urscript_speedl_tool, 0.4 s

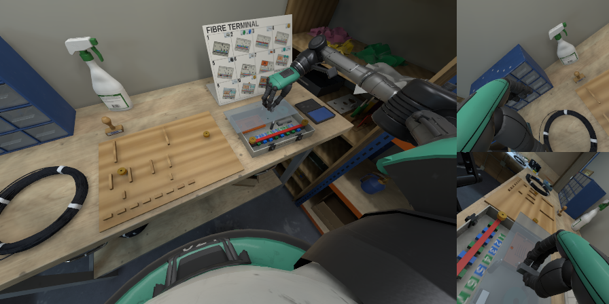R 171 378 487, -19 98 -8, -91 -20 -37, 8, tips 15 35 124, 24 57 126, 7 58 126, -10 43 56, -22 42 51. L -462 62 133, 1 100 0, 45 0 -89, 96, tips 15 12 123, 21 -106 124, 4 -106 125, -13 -107 122, -28 -104 102. Base. Head -18 52. Camera 1363, 1 82 57, 100 -2 0

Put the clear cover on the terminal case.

speedl(in_tool([0.008, -0.053, -0.011, 0.00, 0.00, 0.00]), a=5) # right
rq_move(255) # right
set_thumb([0.000, 0.000, 0.000]) # right
set_index([0.000, 0.000, 0.000]) # right
set_middle([0.000, 0.000, 0.000]) # right
set_ring([0.000, 0.000, 0.000]) # right
set_little([0.000, 0.000, 0.000]) # right
speedl(in_tool([0.000, 0.000, 0.000, 0.00, 0.00, 0.00]), a=5) # left
rq_move(0) # left
set_thumb([0.000, 0.000, 0.000]) # left
set_index([0.000, 0.000, 0.000]) # left
set_middle([0.000, 0.000, 0.000]) # left
set_ring([0.000, 0.000, 0.000]) # left
set_little([0.000, 0.000, 0.000]) # left
set_base([0.000, 0.000, 0.000])
set_head([0.00, 0.00])
